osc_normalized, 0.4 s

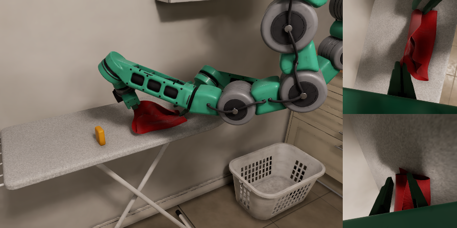R 432 155 906, 64 -5 -76, -76 6 -64, 34. L 481 335 965, 29 -48 -83, -87 24 -44, 2. Base. Camera -310 908 1453, 64 -61 -47, -69 -72 0

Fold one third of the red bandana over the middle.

[-0.008, -0.002, 0.000, 0.006, 0.006, 0.000, 0.58, 0.000, 0.000, 0.000, 0.000, 0.000, 0.000, 1.00, 0.000, 0.000, 0.000]
